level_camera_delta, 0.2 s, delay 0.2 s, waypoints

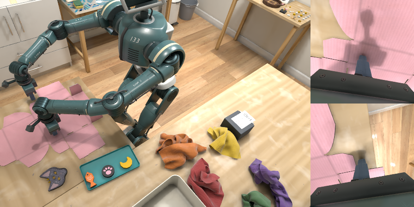R -572 969 795, -1 100 0, -63 -1 78, 0. L -396 968 583, 0 100 0, -64 -1 77, 0. Base. Camera 985, 8 76 64, 99 -10 0

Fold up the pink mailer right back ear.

R508508492500500500500 L500507500 B500500500
